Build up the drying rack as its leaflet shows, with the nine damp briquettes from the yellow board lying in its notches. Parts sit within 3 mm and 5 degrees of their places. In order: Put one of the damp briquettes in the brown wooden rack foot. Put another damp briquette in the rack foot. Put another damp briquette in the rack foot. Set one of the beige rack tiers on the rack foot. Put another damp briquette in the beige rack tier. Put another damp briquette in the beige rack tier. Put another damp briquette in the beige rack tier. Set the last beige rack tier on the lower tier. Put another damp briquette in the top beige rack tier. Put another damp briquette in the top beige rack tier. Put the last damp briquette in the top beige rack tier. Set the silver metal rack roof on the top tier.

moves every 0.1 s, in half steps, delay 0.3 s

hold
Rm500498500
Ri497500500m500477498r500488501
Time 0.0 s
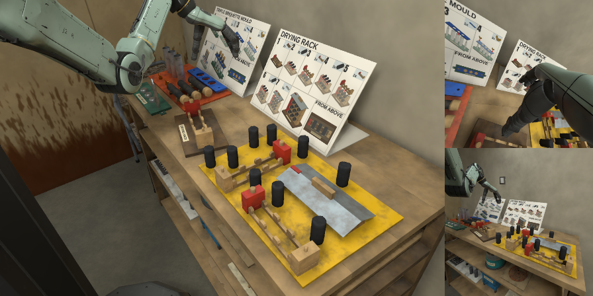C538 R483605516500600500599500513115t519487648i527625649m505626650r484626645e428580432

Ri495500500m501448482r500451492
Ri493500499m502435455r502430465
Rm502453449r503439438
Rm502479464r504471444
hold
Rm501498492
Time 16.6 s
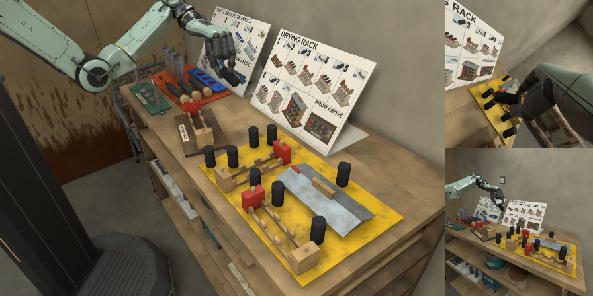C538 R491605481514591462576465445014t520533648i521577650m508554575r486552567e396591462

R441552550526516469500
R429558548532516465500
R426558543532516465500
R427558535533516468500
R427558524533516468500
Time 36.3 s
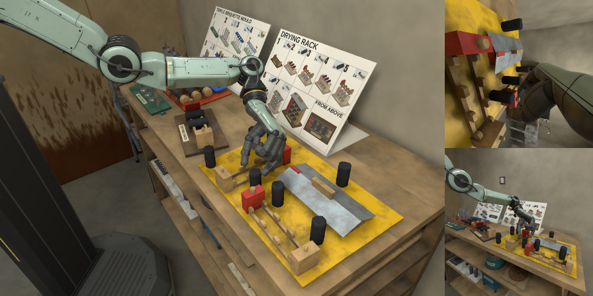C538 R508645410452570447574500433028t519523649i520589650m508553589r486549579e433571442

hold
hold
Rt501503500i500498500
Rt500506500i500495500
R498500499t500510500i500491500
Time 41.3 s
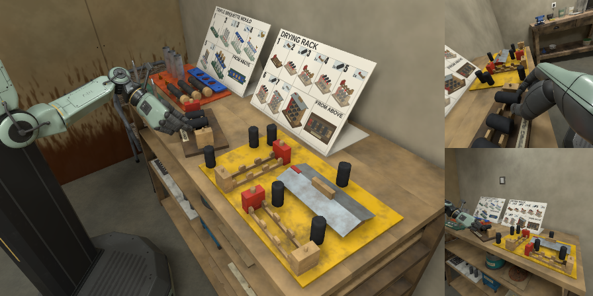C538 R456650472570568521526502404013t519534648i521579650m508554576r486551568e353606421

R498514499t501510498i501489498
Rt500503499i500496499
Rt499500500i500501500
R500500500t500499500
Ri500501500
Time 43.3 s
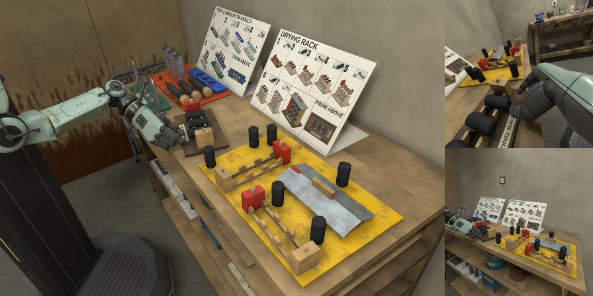C538 R452656464569569521527502404021t520528648i520585650m508552588r486548579e348605415

R513500505
hold
R500498500
R488494498
R477486494
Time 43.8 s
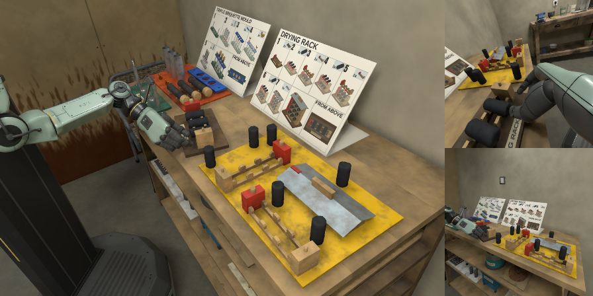C538 R456656464569569521527502404021t519528648i520585650m508552589r486548580e349605418

R476472495
R483460500
R491474501
R497492501
hold
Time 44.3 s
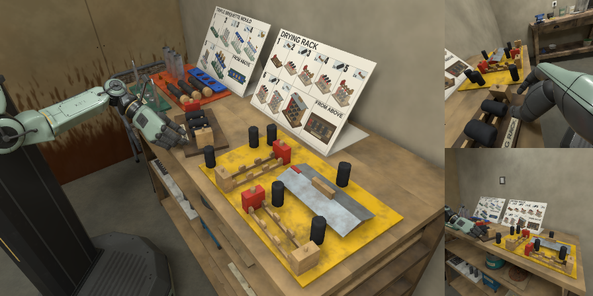C538 R452651463569569521527502404021t519528648i520585650m508552589r486549580e347605414

hold
R505482491499498504500t500498500i500502500
R513466481497498509500t500494500i500505500
R535460468493496514500t500491500i500509500
R558460460490494520500t500489500i500510500
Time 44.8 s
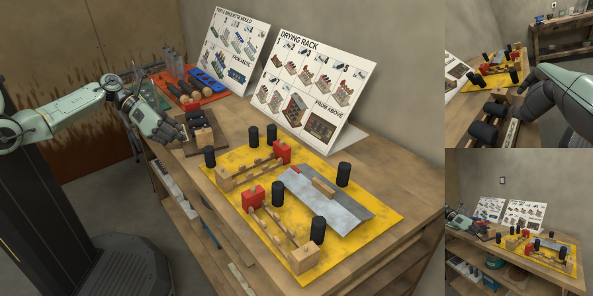C538 R451649463569569521527502404021t519528648i520585650m508552589r486548580e346604413

R568466455489492524500i500508500
R575472453488492527500
R581474453485492529500
R587478449484490530500
R594484448484490532500
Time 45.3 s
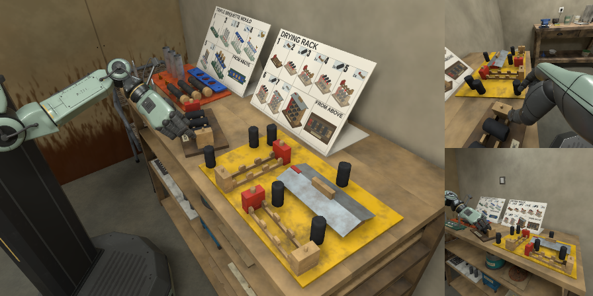C538 R464639453554582519533500406039t519516648i520596650m508552590r486549580e351606423

R599488447483490534500
R598494449483490534500
R595500450484490532500
R588508454486492527500
R575518460488494521500
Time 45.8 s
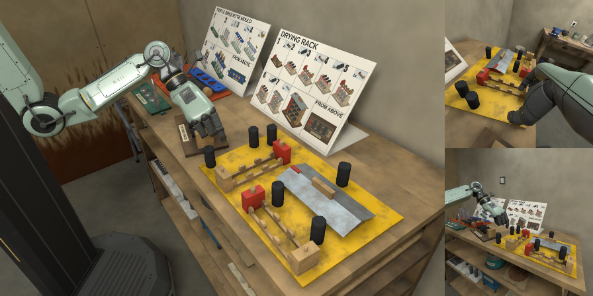C538 R488635438524597511543499409040t519515648i520597650m508552590r486549580e381603434

R554526471492494516500
R531528486494496511500
R513522494
R503512499
R499502502498500499500
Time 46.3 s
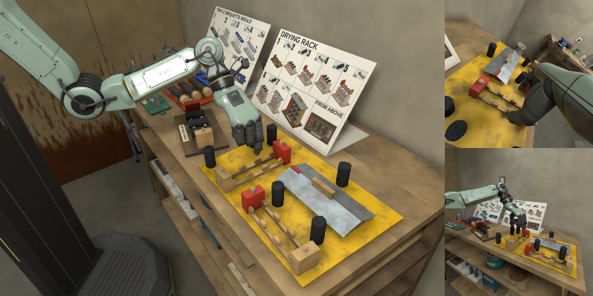C538 R506640427501600502549501413040t519515648i520597650m508552590r486549580e404594436

hold
R500500500500500500500
hold
hold
R500514500
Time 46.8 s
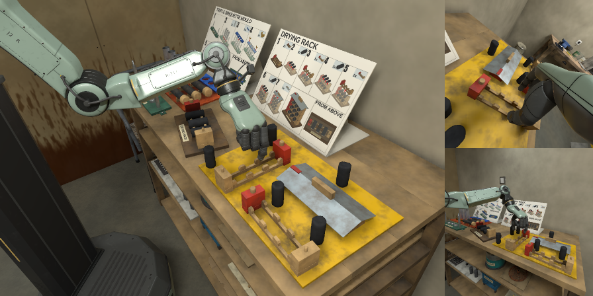C538 R507642427500600500549500413040t519515648i520597650m508552590r486549580e404594436

R502536501
R502552501
R500558500
R500554500
R500546500
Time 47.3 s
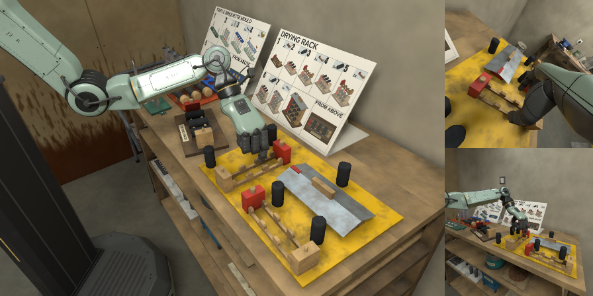C538 R507647427500600500549500413040t519515648i520597650m508552590r486549580e404594436

R500532500
R500520500
R500510500
hold
hold
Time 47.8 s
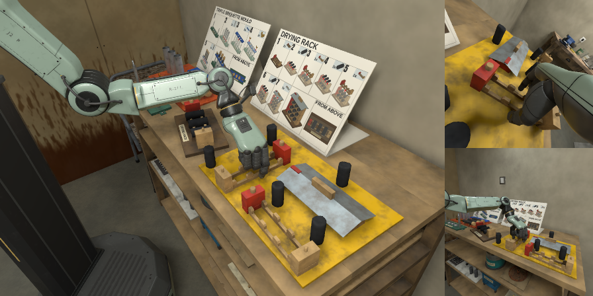C538 R507660427500600500549500413040t519515648i520597650m508552590r486549580e405594436

Rt500504501i500498500
Rt500507501i500494500
Rt500510500i500491500
Rt500511500i500490500
Rt500504499i500495499
Rt501510498i501489498m500500497r500500497
